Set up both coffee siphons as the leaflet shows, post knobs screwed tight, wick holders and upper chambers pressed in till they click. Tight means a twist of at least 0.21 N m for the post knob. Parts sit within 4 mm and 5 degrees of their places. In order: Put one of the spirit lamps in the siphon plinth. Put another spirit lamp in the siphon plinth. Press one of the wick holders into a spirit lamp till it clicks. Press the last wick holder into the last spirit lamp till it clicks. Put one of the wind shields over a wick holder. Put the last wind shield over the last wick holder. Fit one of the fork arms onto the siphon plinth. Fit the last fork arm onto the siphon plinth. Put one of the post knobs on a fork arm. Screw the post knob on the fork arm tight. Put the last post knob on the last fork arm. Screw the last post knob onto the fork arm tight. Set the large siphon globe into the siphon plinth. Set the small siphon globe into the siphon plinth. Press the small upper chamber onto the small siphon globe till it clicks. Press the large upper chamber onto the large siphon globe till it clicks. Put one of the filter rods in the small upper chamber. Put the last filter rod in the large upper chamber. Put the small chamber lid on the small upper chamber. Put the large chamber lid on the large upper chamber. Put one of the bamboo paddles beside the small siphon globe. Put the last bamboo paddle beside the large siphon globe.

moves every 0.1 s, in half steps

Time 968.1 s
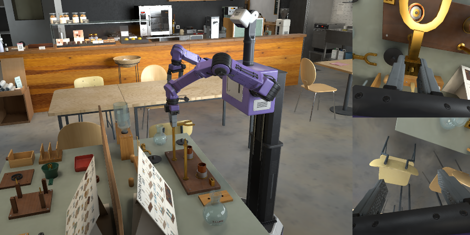C521 R495638764489599511429500429094e554618813 L494673656501600500529500404025e554578613

hold
L500502500500500500514
hold
hold
hold
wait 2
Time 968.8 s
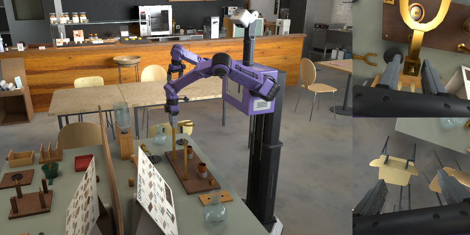C521 R495638764489599511429500429094e554618813 L494673656502600500529500404039e554578614

L500464500
L503428494e522468488
L518404472499504501500e540450464
L538406444500508503500
L557428412498512504500
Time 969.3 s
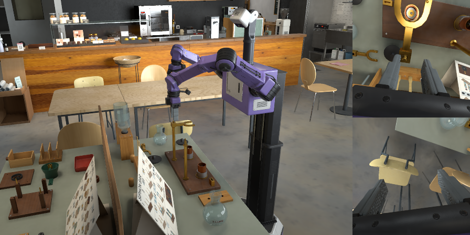C521 R495638764489599510429500429094e554618813 L497660652500600500527500404039e559572609

L571448389498516504500
L578466376498518504500e596466395
L581472370498518504500e603478391
L584474370498518504500e610490390
L584474370498518504500e619500395
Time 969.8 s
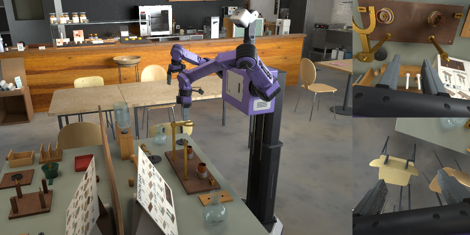C521 R495638764489599510429500429094e554618813 L512652628496600500515500401039e578564589

L585474372498518504500e626512400
L585476372498520504500e631526406
L587476373498518504500e638540410
L588476375498518504500e642560414
L591476378498518504500e645598412
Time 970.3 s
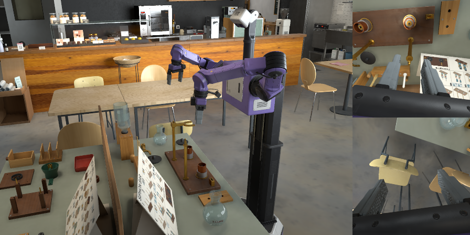C521 R495638764489599510429500429094e554618813 L528647603491600500503500400039e604570570

L592476379498520504500e641644413
L593478381498520504500e631690423
L593478381498520504500e613718445
L593480381498518504500e594722474
L593480381498518504500e576692502
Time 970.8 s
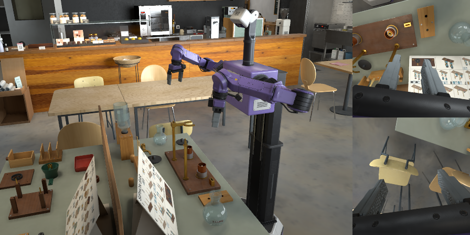C521 R495638764489599510429500429094e554618813 L546642580487599502490501401039e630605556

L590480386498516504500e567646519
L585482397497516503500e560592526
L563488424e543550519
Le524518510
L516498479
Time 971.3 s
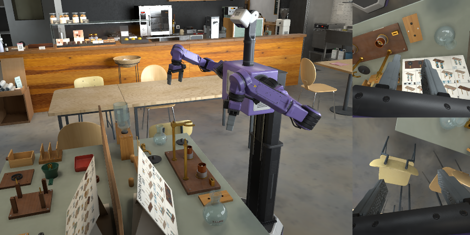C521 R495638764489599511429500429094e554618813 L559639564484599503482500402039e640626560

hold
L501500499
hold
B501500501
B505500508
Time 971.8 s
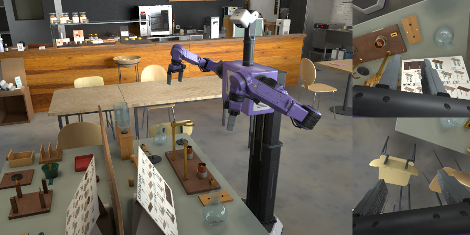C521 R494638764489599511429500429094e554618813 L560639563485599502482500402039e641625560

B514500521
B524501537
R492502494 L494504494 B534502551
B541502562
R495500491 B547503568
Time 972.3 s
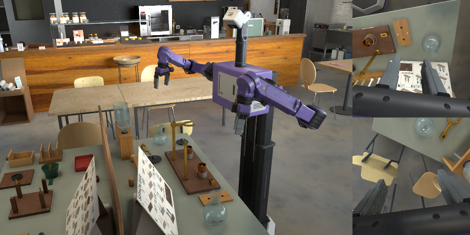C521 R469638737488599509442500419094e525618798 L567639550485599500498500400039e647626560

L503502497 B550503574
L504500499 B551504576
B550503573
B546503567
B540502559
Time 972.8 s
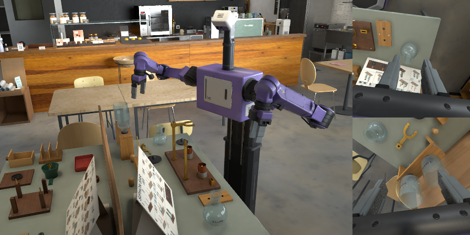C521 R439638687486599505465500406094e477618760 L582639532486599496524500403039e657626562

B532502549
B523501534
R504498507 L501496504 B513501518
L500496506
R501500510
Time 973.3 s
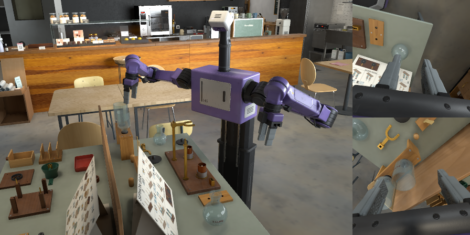C521 R433638669485599504473500404094e460618741 L588639527486599495532500405039e661625564

L498498504
hold
R500500497
hold
hold
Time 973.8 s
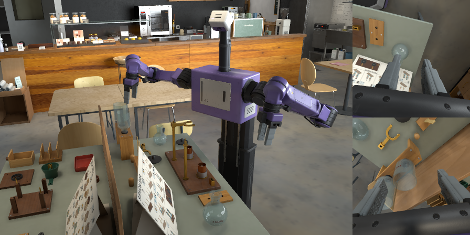C521 R433638669485599504473500404094e461618742 L588639527486599495532500405039e660625564

hold
R501464510500508500500
R502434514500516497500
R504430518499518496500
R505450520497514497500
